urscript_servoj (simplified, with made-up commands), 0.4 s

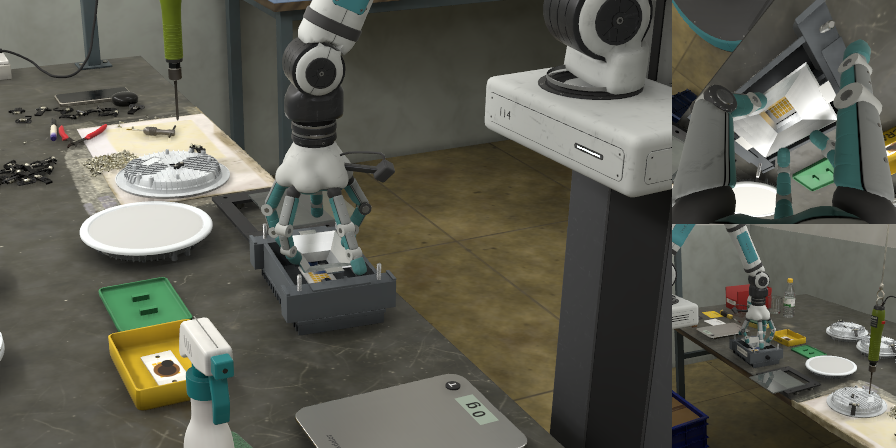R joints 12 26 128 0 26 -2, 454 -80 85, 0 0 -100, 99 -17 0, 72, tips 0 -45 146, 97 -32 142, 26 35 146, -26 35 146, -101 -33 139. Torso joints 677. Camera 1080 1187 716, -42 -82 -39, -89 46 0
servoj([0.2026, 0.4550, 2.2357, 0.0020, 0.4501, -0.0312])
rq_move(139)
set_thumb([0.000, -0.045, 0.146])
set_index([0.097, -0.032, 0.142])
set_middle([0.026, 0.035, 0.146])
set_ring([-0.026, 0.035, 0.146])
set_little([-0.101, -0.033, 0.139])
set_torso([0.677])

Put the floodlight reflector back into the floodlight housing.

servoj([0.2020, 0.4735, 2.2294, 0.0004, 0.4387, -0.0378])
rq_move(163)
set_thumb([0.000, -0.042, 0.145])
set_index([0.110, -0.036, 0.132])
set_middle([0.025, 0.033, 0.146])
set_ring([-0.026, 0.032, 0.145])
set_little([-0.111, -0.037, 0.129])
